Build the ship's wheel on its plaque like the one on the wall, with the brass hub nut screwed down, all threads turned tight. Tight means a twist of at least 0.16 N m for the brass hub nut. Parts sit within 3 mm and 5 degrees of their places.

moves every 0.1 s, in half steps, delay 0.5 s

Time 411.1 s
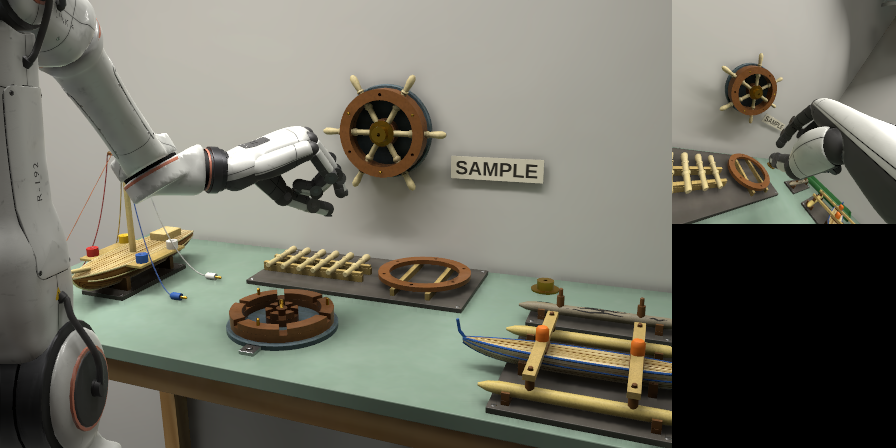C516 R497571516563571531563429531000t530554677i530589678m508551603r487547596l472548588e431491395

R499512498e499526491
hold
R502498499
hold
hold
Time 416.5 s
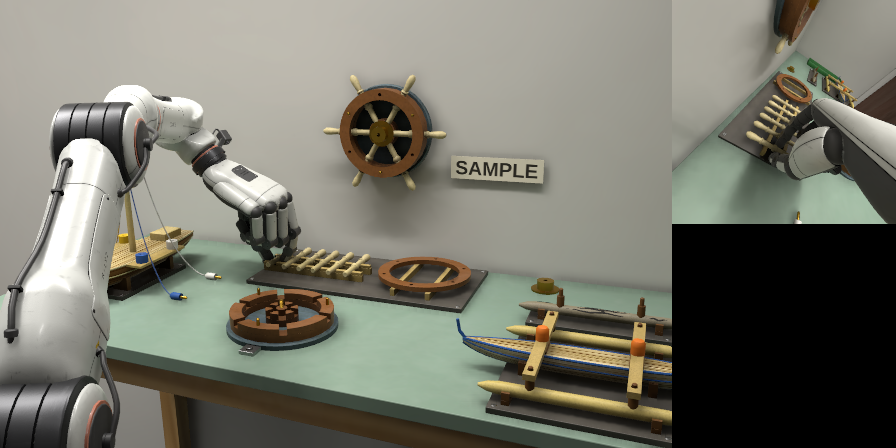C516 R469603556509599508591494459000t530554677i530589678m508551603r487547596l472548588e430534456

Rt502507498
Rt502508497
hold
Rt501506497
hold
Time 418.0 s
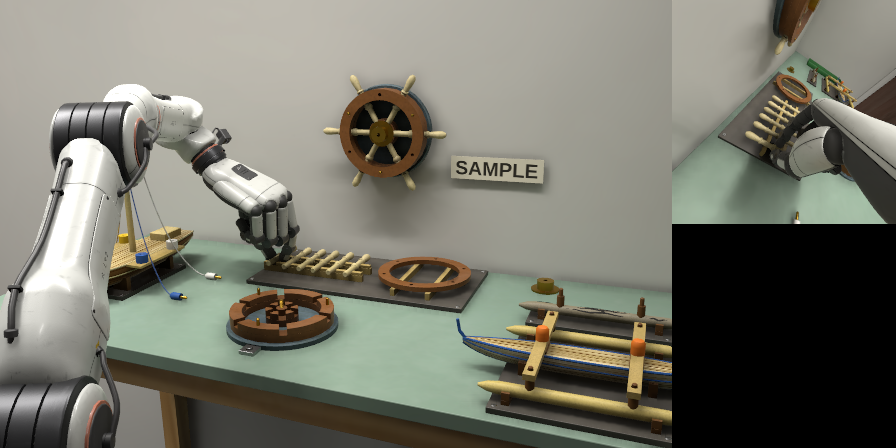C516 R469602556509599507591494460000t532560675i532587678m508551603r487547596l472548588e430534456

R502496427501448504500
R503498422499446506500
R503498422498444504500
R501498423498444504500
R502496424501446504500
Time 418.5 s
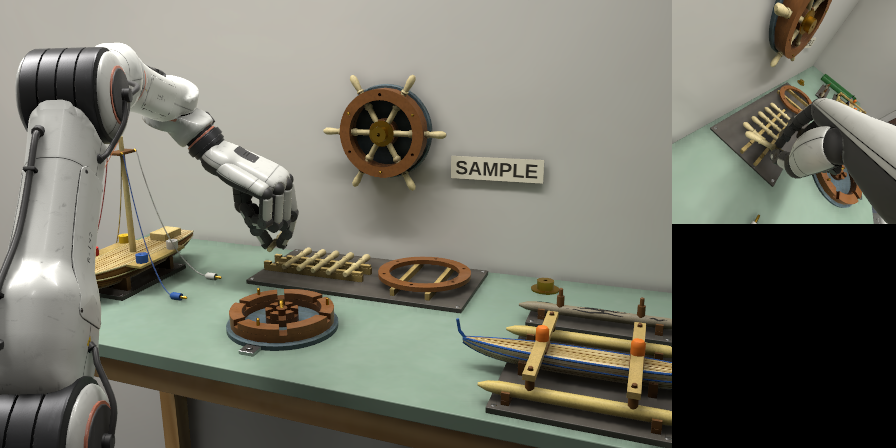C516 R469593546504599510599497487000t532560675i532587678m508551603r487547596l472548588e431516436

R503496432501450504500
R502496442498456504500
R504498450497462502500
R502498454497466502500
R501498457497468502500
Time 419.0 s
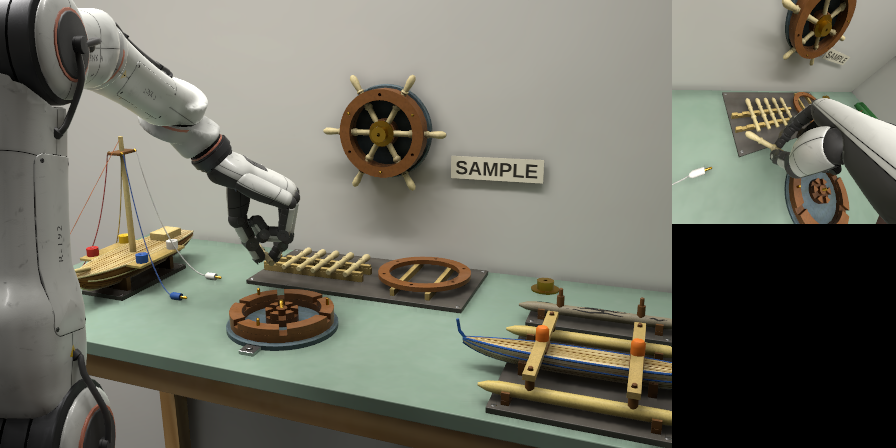C516 R468594524495599508590501543000t532560675i532587678m508551603r487547596l472548588e432503397

R501498460498470504500
R502500464500474503500
R500502466498474501500
R499502468498474501500
R502506472498478501500
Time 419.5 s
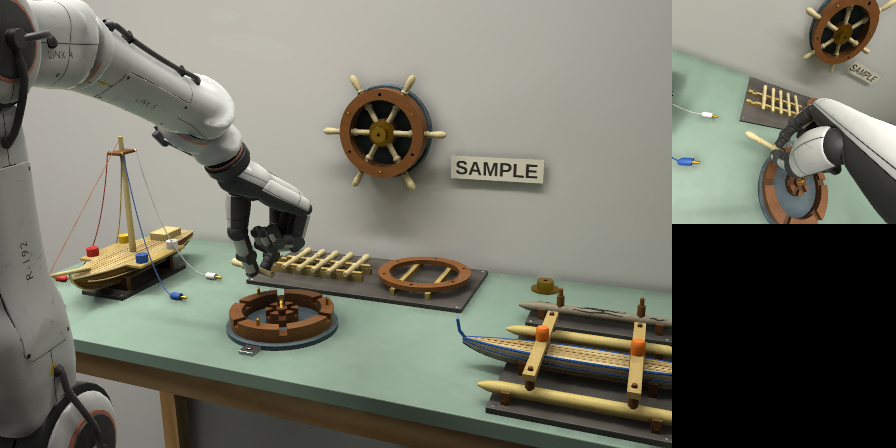C516 R469593510490599504570504571000t532560675i532587678m508551603r487547596l472548588e429503383

R502516479498484501500
R501524484498488501500
R500516493498494501500
hold
hold
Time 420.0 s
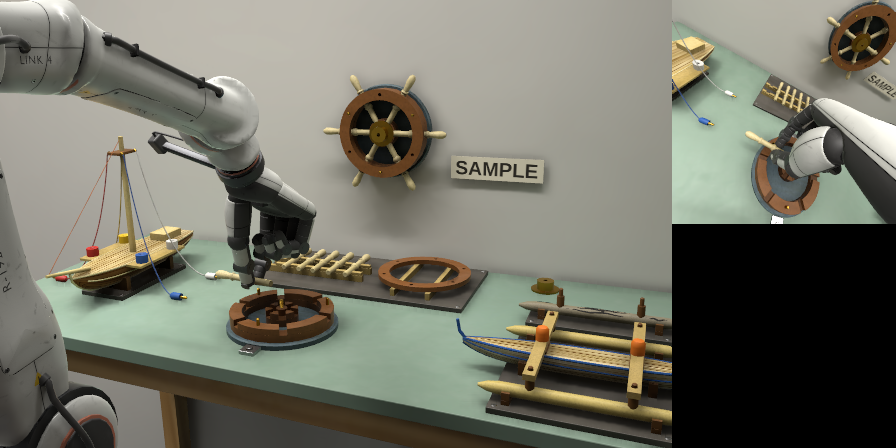C516 R468594500488599500547506588000t532560675i532587678m508551603r487547596l472548588e425504375

hold
hold
R500500500
R500502500
hold
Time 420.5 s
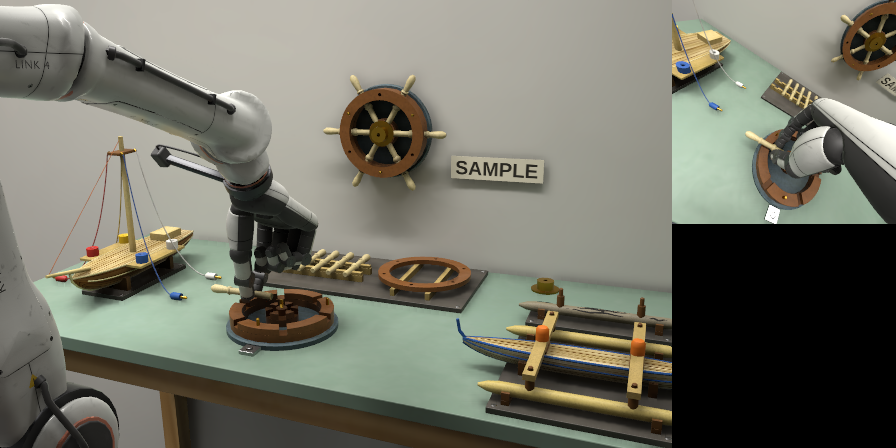C516 R469597497488599498541507591000t532560675i532587678m508551603r487547596l472548588e425504376

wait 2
R506508501
R511516502501500502500
R508518501
R503516500
R500512500
R499508498
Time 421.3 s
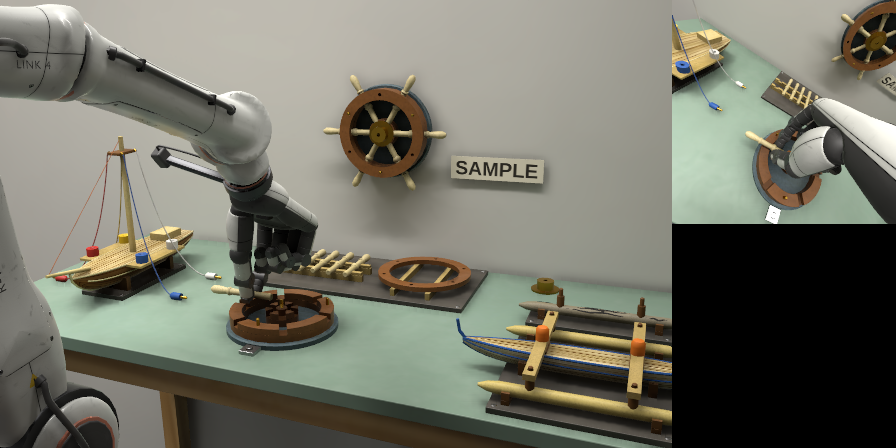C516 R469598497488599498541507591000t532560675i532587678m508551603r487547596l472548588e425504376

R500504497
R502502499
hold
R500500500
hold
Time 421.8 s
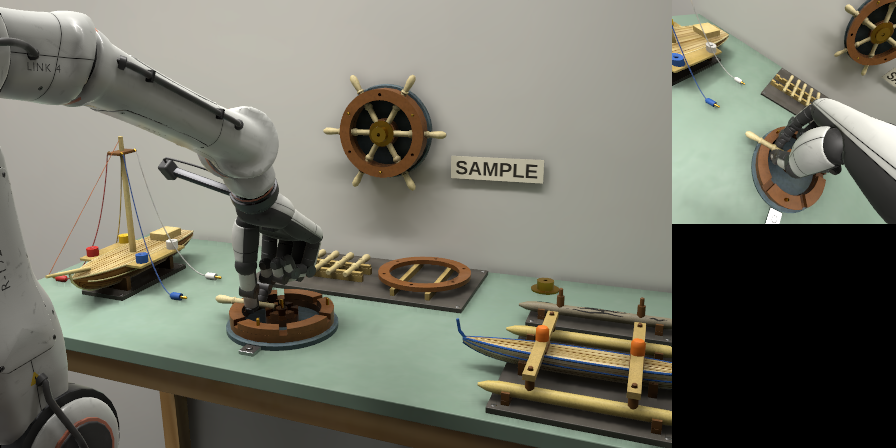C516 R470602497487599498541507591000t532560675i532587678m508551603r487547596l472548588e426503379

hold
Rt502496501i500504500
Rt504493502
Rt506491503i500504500
Rt503495502
R499500498t501497501
Rt500499500i500499500
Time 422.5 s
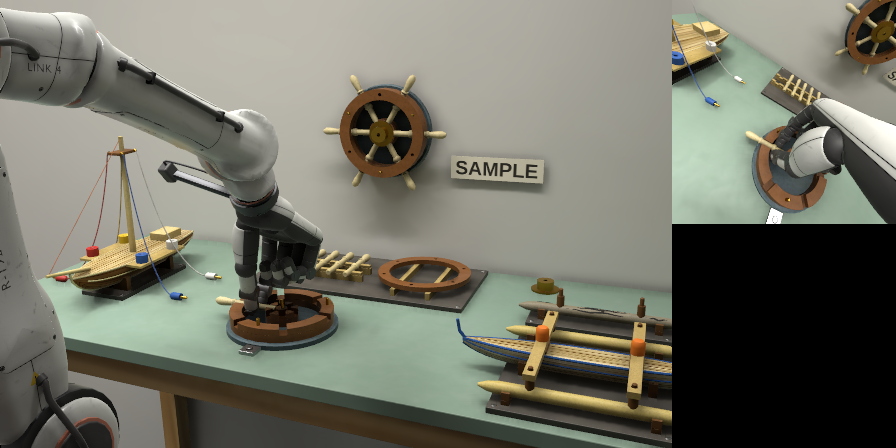C516 R470603498487599499541507591000t532560675i532587678m508551603r487547596l472548588e426503379

Rt499500499
Rt498499499
Rt497499499
Rt498502499
Rt500503499i500501500
Rt501502500
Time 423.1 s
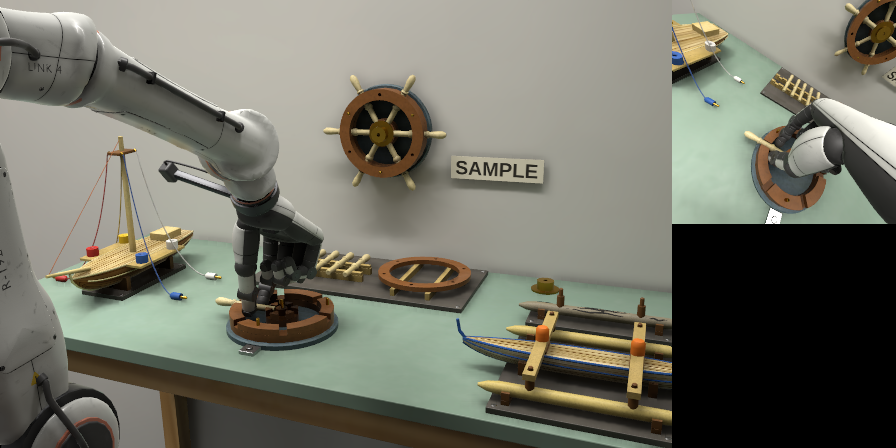C516 R470603498487599499541507591000t534556677i532591678m508551603r487547596l472548588e426503379

Rt502500501
R503498498i500502501
R505494496i501502501
R504478499500502500500t499500500i500501500
R502462503500506500500t498500500i499499499
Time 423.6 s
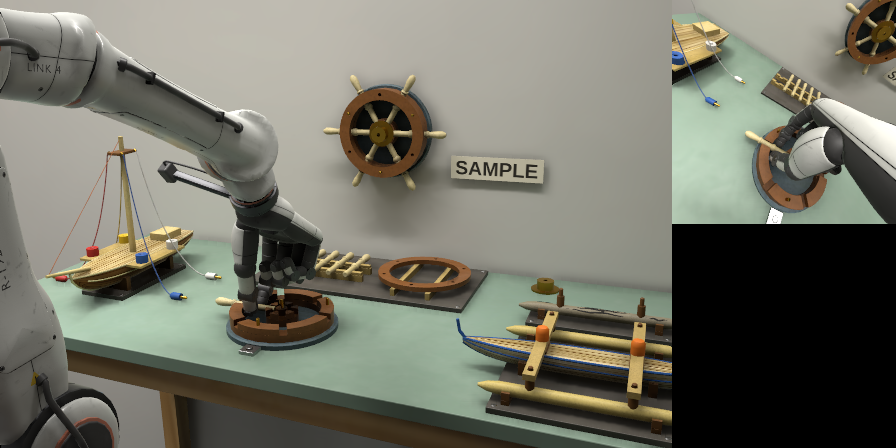C516 R470603497487599499541507591000t532558675i532590678m508551603r487547596l472548588e426503379

R501456512500512500500i498500499
R501464522502520499500t498500500
R503478528502524499500
R504490529502526499500
R503494532502526499500
R502498533502526499500
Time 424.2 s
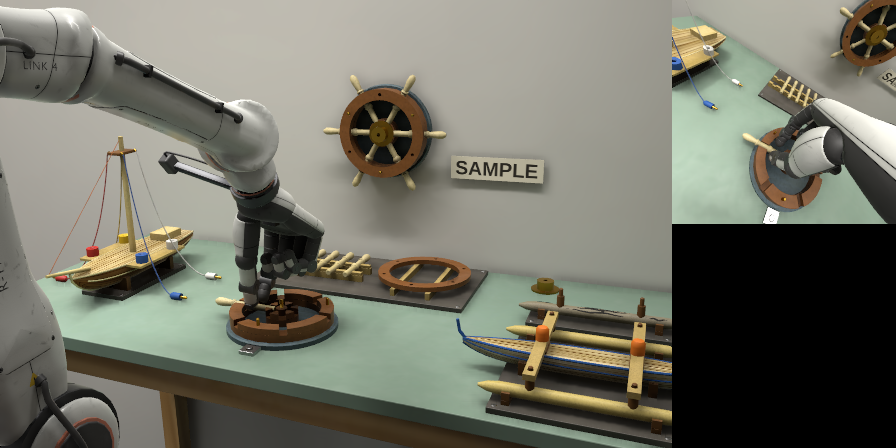C516 R471599498487599499542507590000t532557676i532591678m508551603r487547596l472548588e425503378

R503498535500528497500
R503500535500530497500
R504498539502534496500
R504500544503536498500
R503500552502542496500
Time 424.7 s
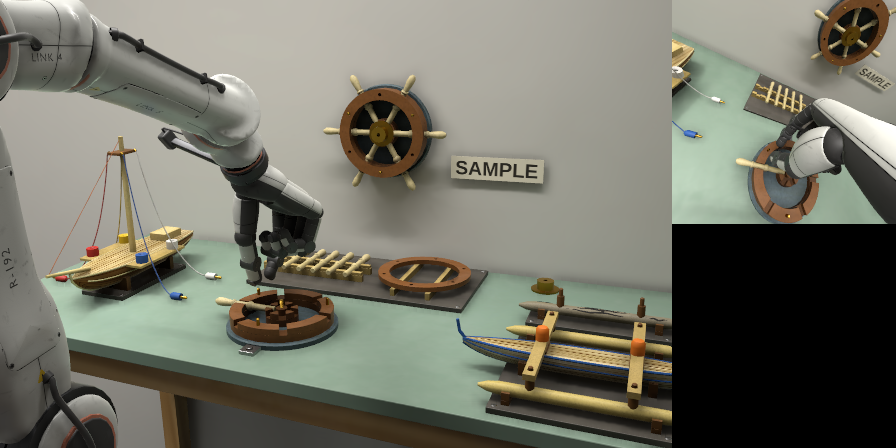C516 R471593505487599503561505579000t530557676i530592678m508551603r487547596l472548588e427503380

R504498556502548496500
R504498564501552494500
R503500566501554494500
R503502569501556494500
R503500569499556496500
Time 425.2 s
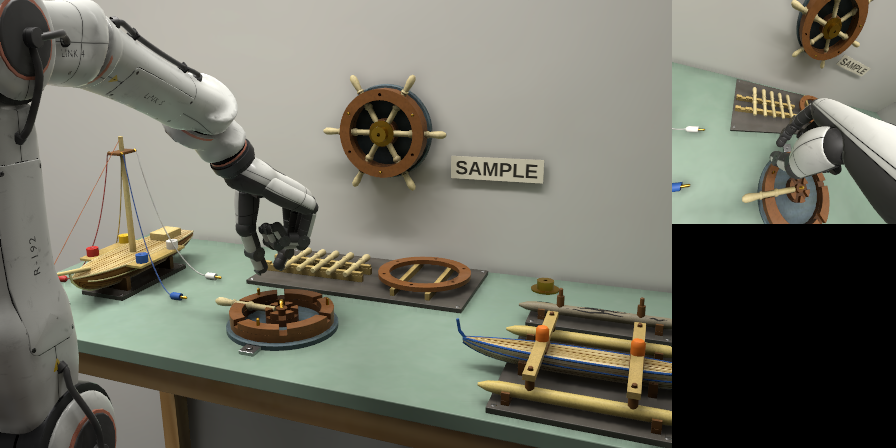C516 R472593517491599508584503554000t530557676i530592678m508551603r487547596l472548588e432503394

R503502566499552496500
R504504564499550496500
R504508556499544498500
R503512545499536498500
R502514533499528498500
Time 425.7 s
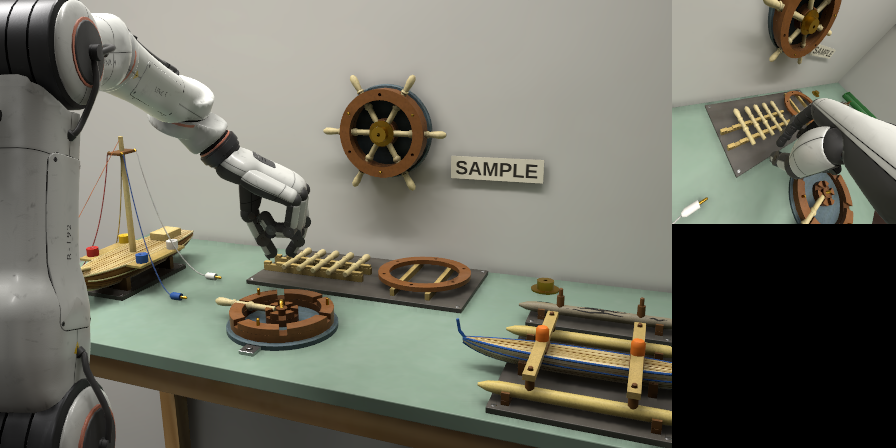C516 R474593534500599511599499511000t530557676i530592678m508551603r487547596l472548588e433507417

R501516522500520500500
R501510509
R503502500
hold
hold
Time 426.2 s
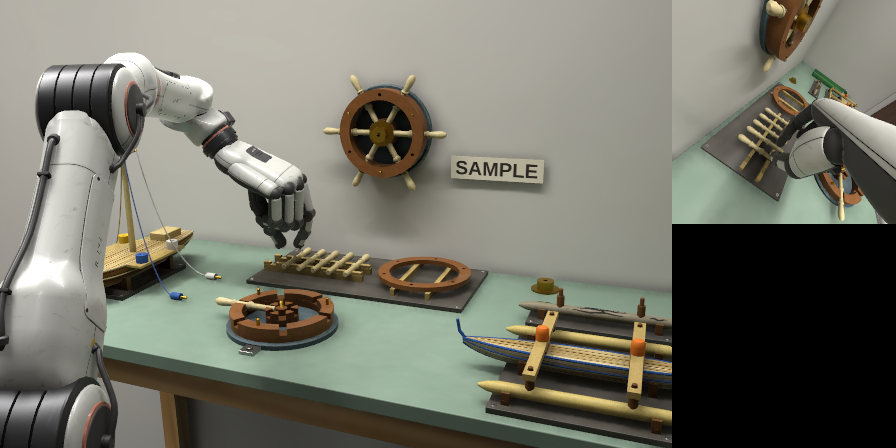C516 R475594551509599508594495465000t530557676i530592678m508551603r487547596l472548588e433528451

R502498499500500500500
Rt499497501i499498500
hold
Ri500498500
hold
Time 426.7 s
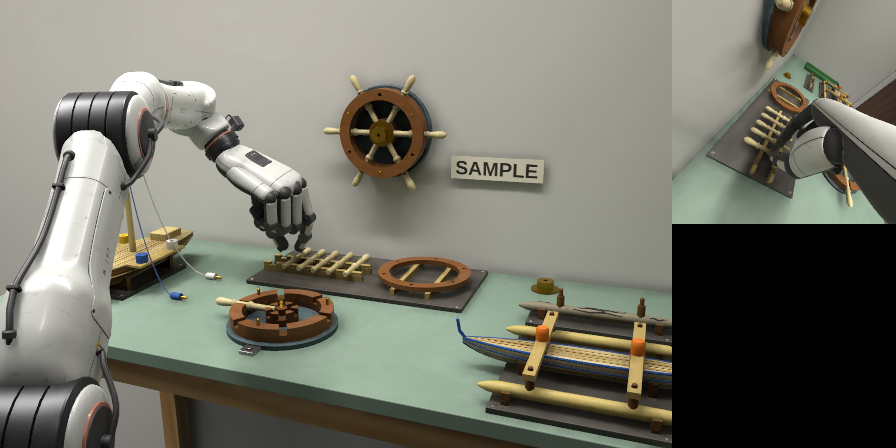C516 R475597553509599508591495459000t530557676i530592678m508551603r487547596l472548588e433531453

R500498497
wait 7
R502498496
hold
R500496497
hold
hold
R500506497
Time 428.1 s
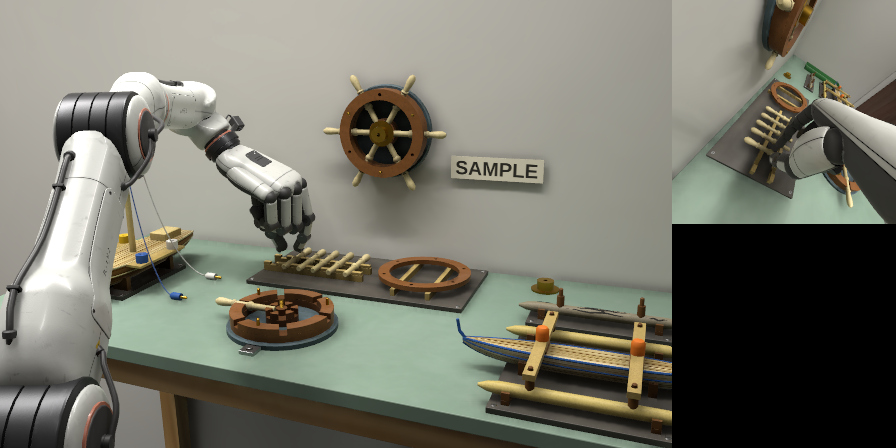C516 R475597553509599507591495459000t530555677i530590678m508551603r487547596l472548588e433531454

R502514496
R503518498
R502516499
R500516497
R500512497
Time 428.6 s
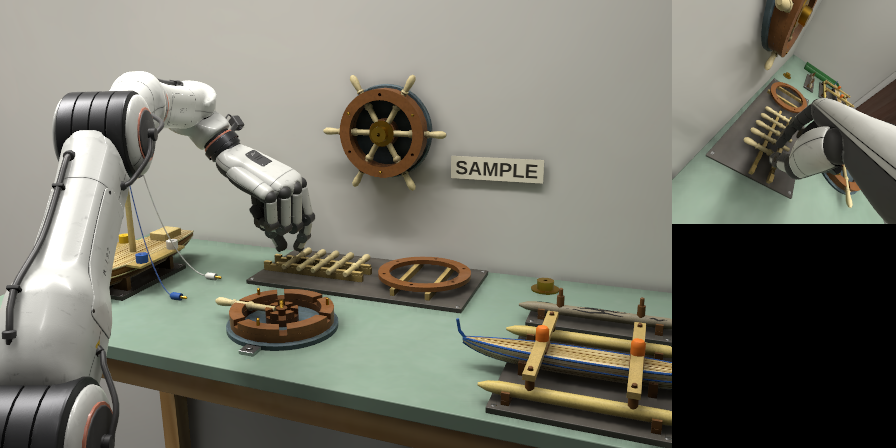C516 R475596553509599507591495459000t530555677i530589678m508551603r487547596l472548588e433531453

R500508497
R500506497
R500504497
R502502499
Rt501501500
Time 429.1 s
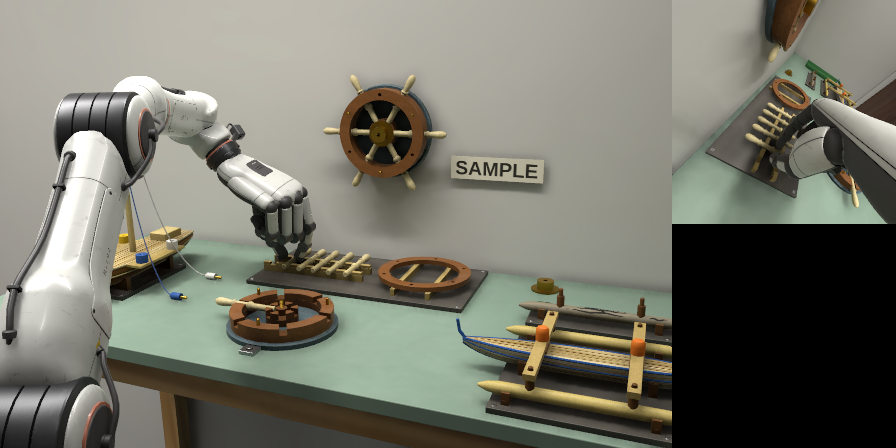C516 R476601553509599507591495459000t530555677i530589678m508551603r487547596l472548588e433531454

Rt501502500
R500498497t500501500
Rt500499500
Rt500504498i500496500
Ri500494499
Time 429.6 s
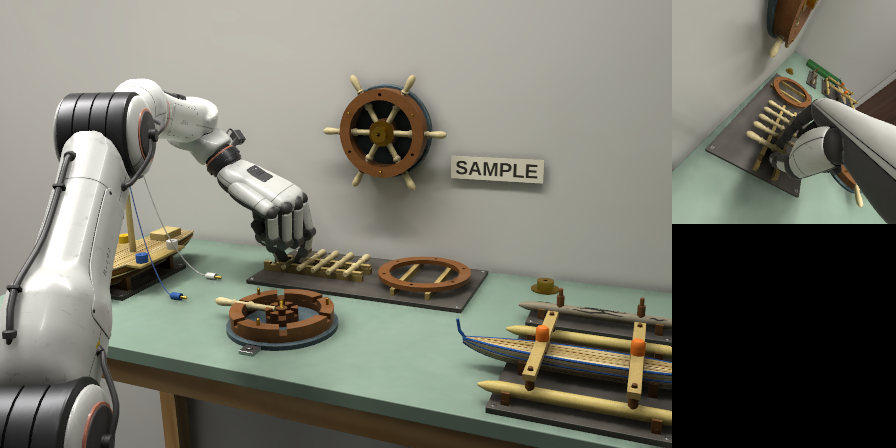C516 R476603553509599507591495459000t530555677i530589678m508551603r487547596l472548588e433531454

Rt500504499i500494499
Rt500503500i500492498
Rt501504499i501492497
Rt501506499
Rt501508498i500493498
Rt502509497
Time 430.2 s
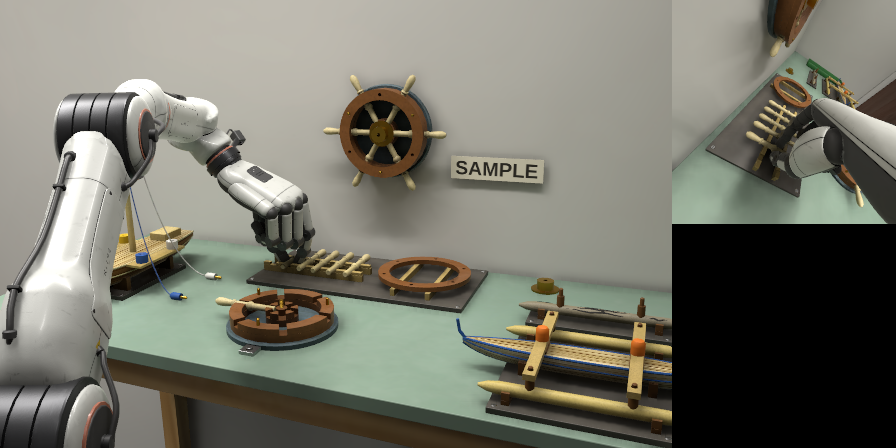C516 R476603553509599507591495459000t530558676i530587678m508551603r487547596l472548588e433531454

hold
hold
hold
R502476496500498500500
R501456492500492500500
